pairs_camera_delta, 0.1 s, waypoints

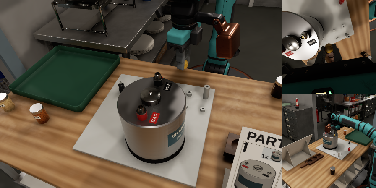R 126 -94 646, 11 71 69, 56 -62 54, 24. Base. Camera 652, -11 -71 -70

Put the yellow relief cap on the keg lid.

position x=-80 y=+27 z=-67 rotation rx=-5.8 ry=-37.9 rz=-36.9 grip=-24
